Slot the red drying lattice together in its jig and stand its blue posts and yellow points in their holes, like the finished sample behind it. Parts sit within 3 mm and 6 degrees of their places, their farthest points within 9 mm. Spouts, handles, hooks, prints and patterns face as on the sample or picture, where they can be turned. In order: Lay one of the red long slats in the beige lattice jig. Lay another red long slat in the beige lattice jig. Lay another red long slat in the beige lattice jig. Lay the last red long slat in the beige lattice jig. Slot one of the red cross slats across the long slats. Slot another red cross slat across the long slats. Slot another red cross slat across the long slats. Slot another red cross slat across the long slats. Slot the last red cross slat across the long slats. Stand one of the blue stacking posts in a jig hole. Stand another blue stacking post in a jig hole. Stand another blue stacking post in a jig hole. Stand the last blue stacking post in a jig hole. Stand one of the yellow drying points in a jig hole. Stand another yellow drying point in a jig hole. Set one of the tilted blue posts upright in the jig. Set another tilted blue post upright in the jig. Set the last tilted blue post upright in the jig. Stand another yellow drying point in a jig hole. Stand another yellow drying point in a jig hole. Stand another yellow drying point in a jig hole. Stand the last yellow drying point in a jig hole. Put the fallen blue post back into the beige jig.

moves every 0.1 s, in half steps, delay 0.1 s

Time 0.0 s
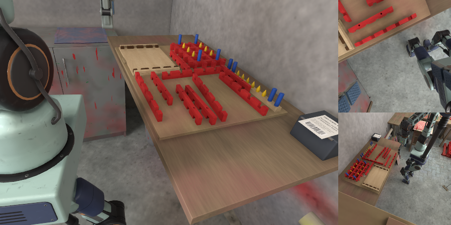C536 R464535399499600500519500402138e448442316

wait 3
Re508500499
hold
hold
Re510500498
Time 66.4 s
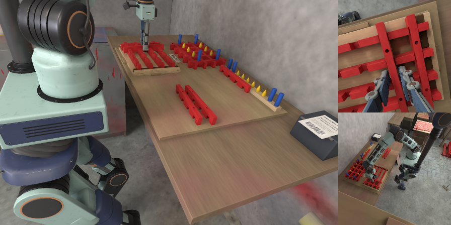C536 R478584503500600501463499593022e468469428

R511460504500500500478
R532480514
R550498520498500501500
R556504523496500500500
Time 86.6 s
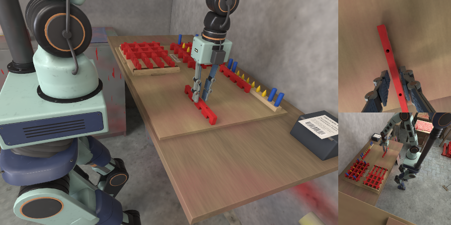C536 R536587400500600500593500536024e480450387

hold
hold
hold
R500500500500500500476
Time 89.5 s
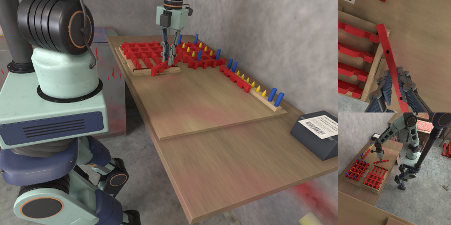C536 R506577448501600500582499443013e460449400

R464496562502534499500
R463494560502536499500
R465494559503534501500
R466494561503534501500
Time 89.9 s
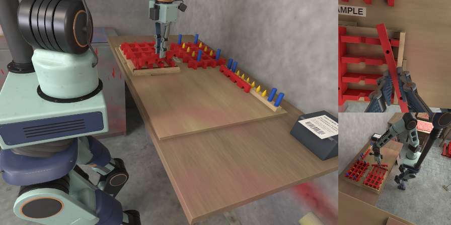C536 R498576462501600500564499423013e456452406

R466498556500534500500
R469502549500530500500
R477506538502522499500
R486508523502514499500
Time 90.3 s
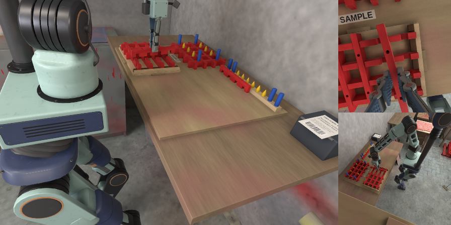C536 R491575474501600499543499410013e453455413

R492510512
R498508505501502502500
R501506502
hold
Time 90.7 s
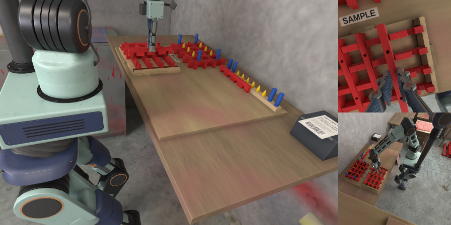C536 R489577477501600500537500407013e452456416

hold
hold
R500502500
R500508500
R500516500498502501500
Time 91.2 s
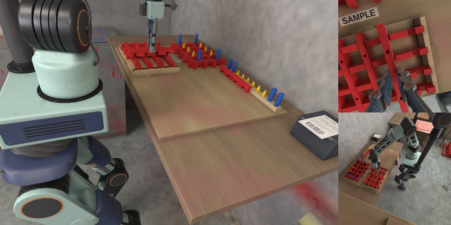C536 R489578477500600500537500407013e452457416

R500522500
R501522502500500500500
R500526500
R500528500
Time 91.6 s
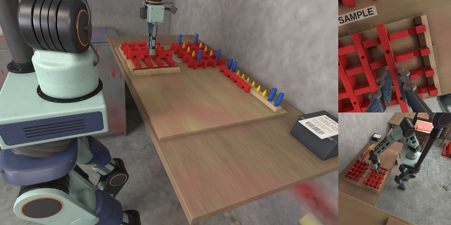C536 R489581477500600499536500407013e453458418

R500528500
R500526500
R498526501
R500524500
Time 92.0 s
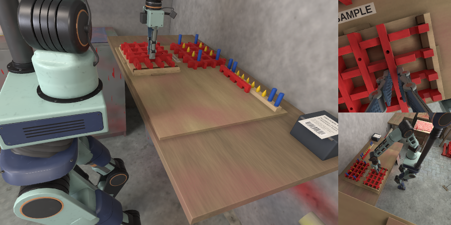C536 R489586477500600499536500407013e453460420

R500522500
hold
hold
R498512501
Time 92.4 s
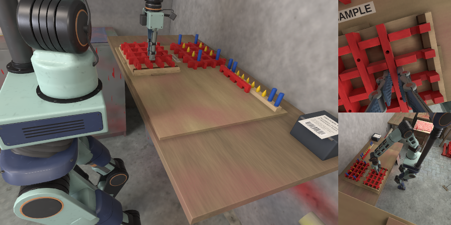C536 R489587477500600500537500407013e454460421

R500506500
R500504500
hold
hold
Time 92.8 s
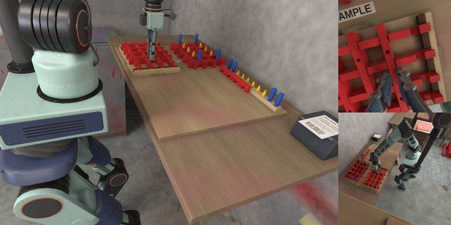C536 R489587477500600500537500407013e453460421

R500504500500500500510
R500504500500500500509
hold
hold
R500490500
